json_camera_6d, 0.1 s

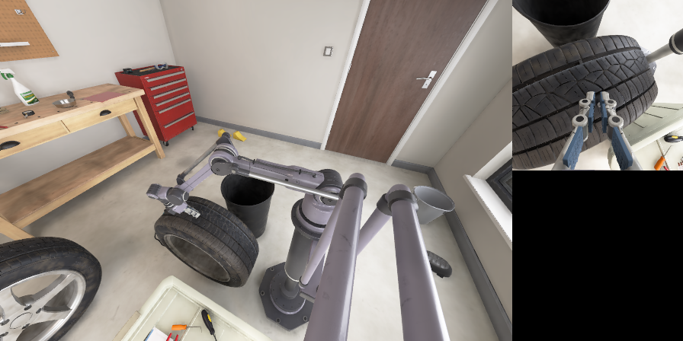R -301 211 845, 41 55 73, 65 39 -65, 8. Camera 1396, 0 -76 -64
{"arm": {"position": [-0.301, 0.211, 0.845], "rotation": [0.638, -0.743, 0.201, 0.654, 0.386, -0.650], "gripper": 0.008}}

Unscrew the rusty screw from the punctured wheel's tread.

{"arm": {"position": [-0.300, 0.213, 0.845], "rotation": [0.638, -0.743, 0.201, 0.654, 0.386, -0.650], "gripper": 0.009}}
